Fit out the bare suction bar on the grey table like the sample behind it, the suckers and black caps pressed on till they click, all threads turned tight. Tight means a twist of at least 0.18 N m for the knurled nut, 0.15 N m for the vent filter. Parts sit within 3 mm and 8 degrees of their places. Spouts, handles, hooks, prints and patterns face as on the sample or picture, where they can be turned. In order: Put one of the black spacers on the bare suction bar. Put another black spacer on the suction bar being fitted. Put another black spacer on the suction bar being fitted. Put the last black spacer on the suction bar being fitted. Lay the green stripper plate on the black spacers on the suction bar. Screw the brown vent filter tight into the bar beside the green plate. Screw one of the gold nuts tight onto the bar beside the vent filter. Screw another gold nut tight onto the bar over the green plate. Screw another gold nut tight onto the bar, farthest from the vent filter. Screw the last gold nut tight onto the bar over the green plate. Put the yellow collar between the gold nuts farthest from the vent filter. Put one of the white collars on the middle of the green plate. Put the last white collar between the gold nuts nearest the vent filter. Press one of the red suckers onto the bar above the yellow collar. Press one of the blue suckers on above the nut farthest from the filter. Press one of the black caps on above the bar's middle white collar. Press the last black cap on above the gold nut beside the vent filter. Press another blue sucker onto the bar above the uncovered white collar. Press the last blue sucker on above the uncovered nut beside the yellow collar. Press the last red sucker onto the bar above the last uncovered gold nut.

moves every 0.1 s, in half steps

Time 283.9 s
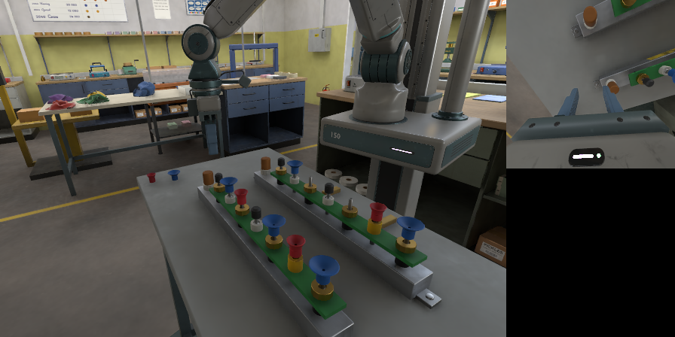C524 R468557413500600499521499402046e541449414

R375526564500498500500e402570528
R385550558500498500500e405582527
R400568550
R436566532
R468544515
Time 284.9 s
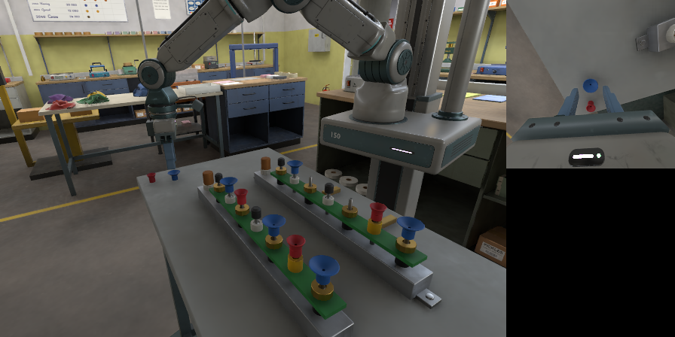C524 R440571428500600499522499403046e517471421

R500508500
R500518500
R502530501
R503536499
R500534500
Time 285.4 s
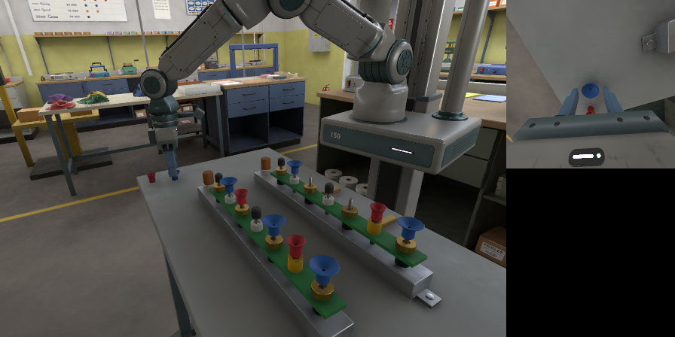C524 R441578428500600499522499403046e516473421

R500528500
R500518500
hold
R500502500
R500500500500498500483
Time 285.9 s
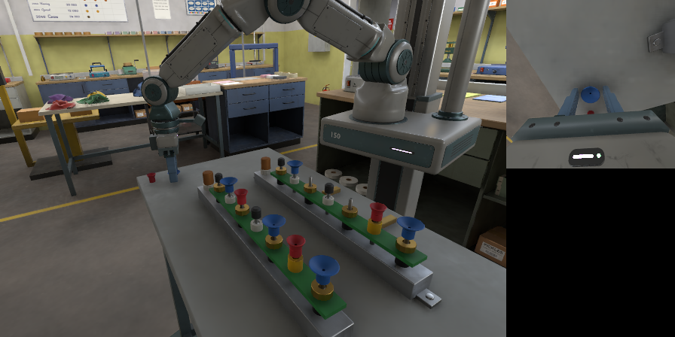C524 R440581428500600499522500403046e515475421

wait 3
R500500500
hold
hold
R505486496
R515466488
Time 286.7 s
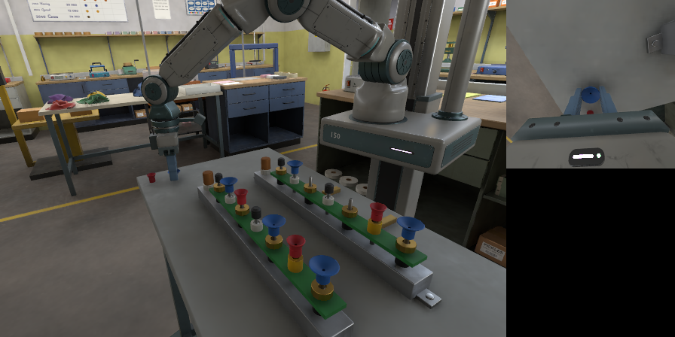C524 R441579427500600499523499403032e515475421

R542432467
R570406448
R592392430502500501500e599404461
R603398423e610410462
R608428416e605428466
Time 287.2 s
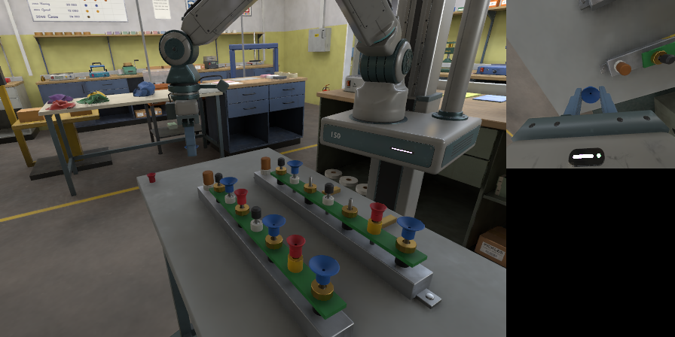C524 R461556412499600500523500403032e534455414

R610458417e593446472
R610484417
R608494416
R608500416
R608500416
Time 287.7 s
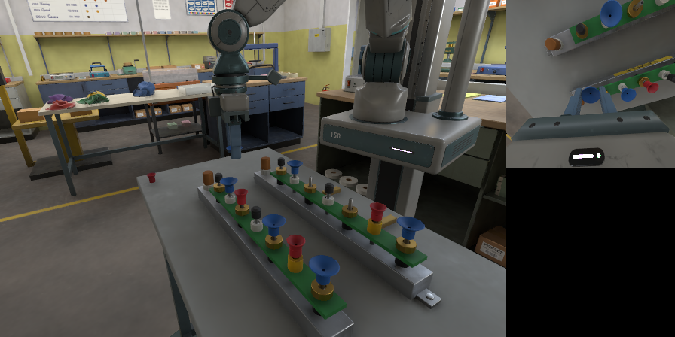C524 R486553392499600500523500403032e557444408

R608500416
R607500418e575488480
R607500418
R608500416
R608500416
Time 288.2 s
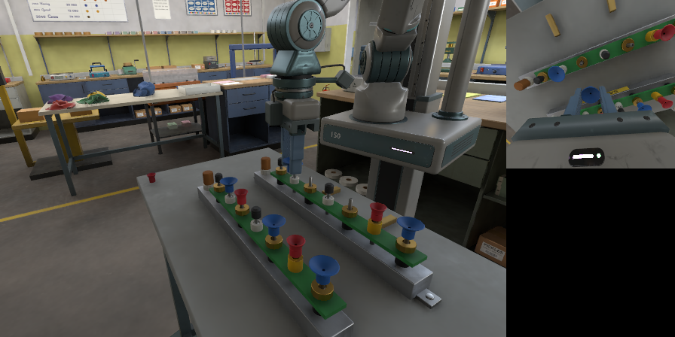C524 R513553371499600500523500403032e575441404

R607500420498502499500
R593500429
R575500442
R545504465e531510487
R523508482e517508489
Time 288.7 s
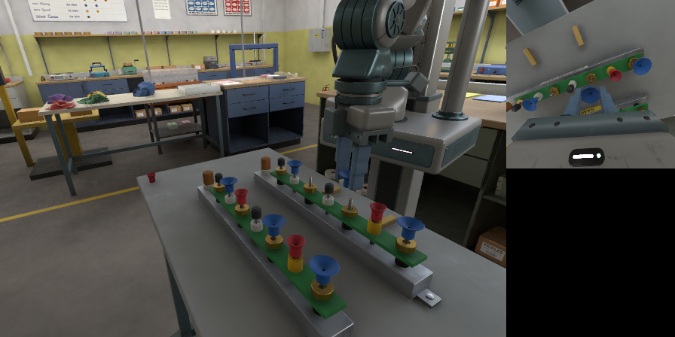C524 R535554355500600500522500402032e588442401

hold
hold
hold
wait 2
R500502500
R502506501
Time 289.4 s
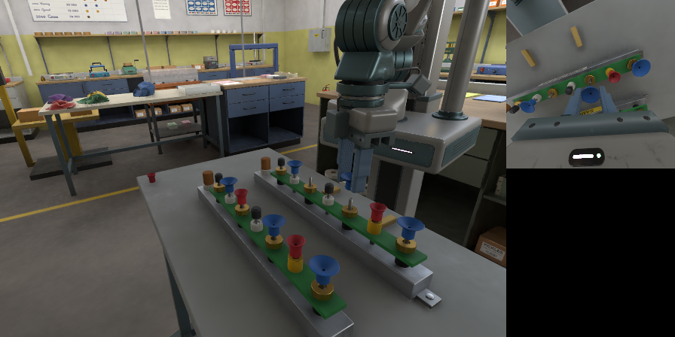C524 R535554354500600500522500402032e588442400

R504510502
R503512504
R501512503
R501512503
R502512501
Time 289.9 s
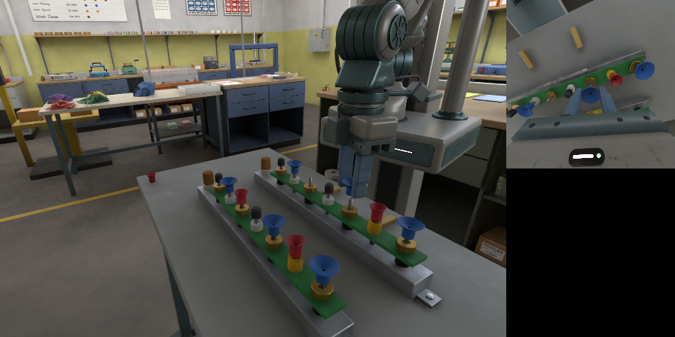C524 R536557355500600500522500402032e588443399

R502512501
R500512500500500500490
R500512500
R500512500
R500512500
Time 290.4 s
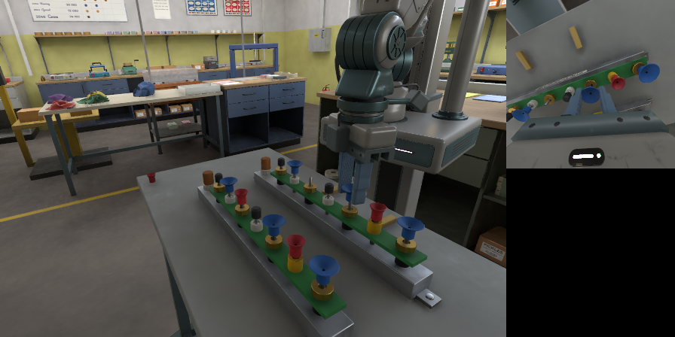C524 R536560355500600500522500402031e587444397

R500512500
R499512502
R499512502
R499516502
R499522502
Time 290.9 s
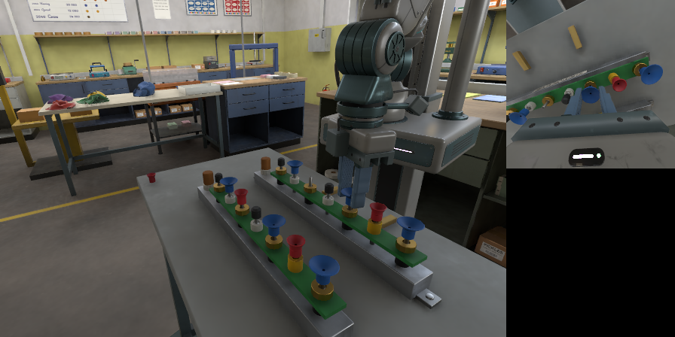C524 R536562355500600499522499402031e587445397

R499526502
R500532500502500501500
R500536500
R499540502
R499544502
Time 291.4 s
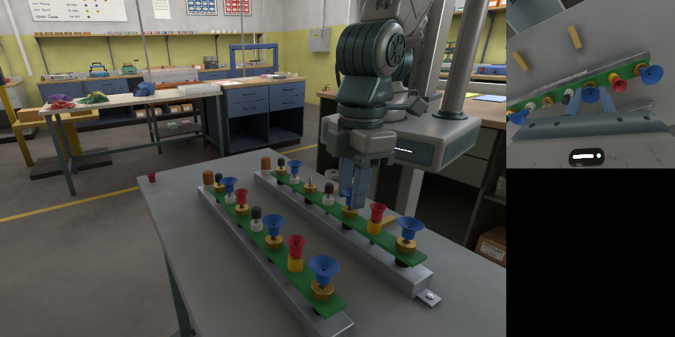C524 R536562355500600499522499402031e587445396

R497504496500500500500
R498504499
R498504499500500500500
hold
hold
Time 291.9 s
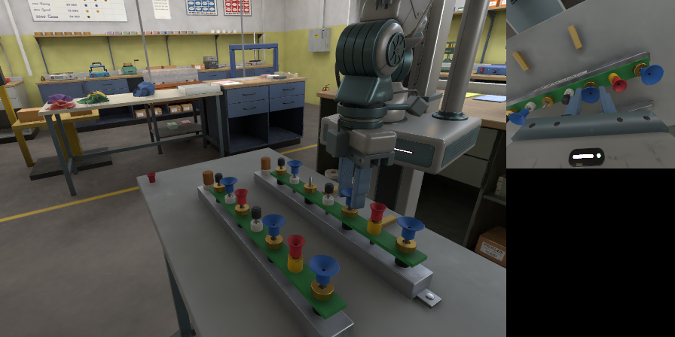C524 R536562355500600499522499402031e587445397

hold
R497500501
R499496502
hold
hold
R499500502
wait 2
